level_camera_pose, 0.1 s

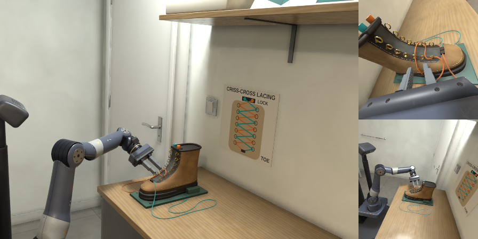R -69 539 1424, 76 51 -41, -59 27 -76, 28. Base. Camera 642, 1 21 98, 100 -6 0
R483635606576551459441527424028 B500500500

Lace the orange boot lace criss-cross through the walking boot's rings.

R483638607579534448441515420028
